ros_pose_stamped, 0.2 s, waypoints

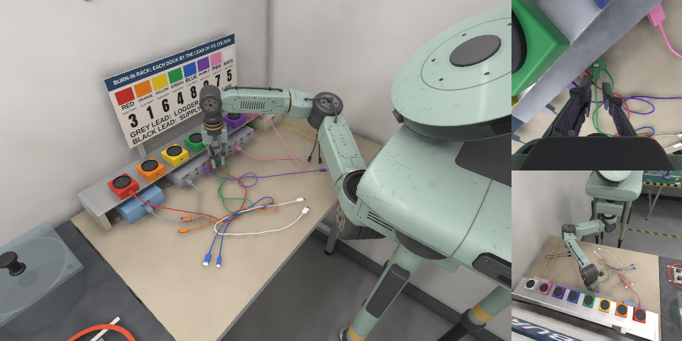R 752 16 910, 0 0 -100, -66 -76 0, 18. Base. Camera 123 525 1582, 49 -56 -67, -76 -66 -1
pose: {position: {x: 0.7519, y: 0.0160, z: 0.9095}, orientation: {x: 0.937, y: -0.350, z: 0.000, w: 0.001}}
gripper: {position: 0.0180}
base: {forward: 0.0000, left: 0.0000, turn_left: 0.000}

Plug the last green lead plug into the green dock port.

pose: {position: {x: 0.7533, y: 0.0145, z: 0.9055}, orientation: {x: 0.937, y: -0.348, z: 0.000, w: 0.001}}
base: {forward: -0.0003, left: -0.0004, turn_left: 0.000}
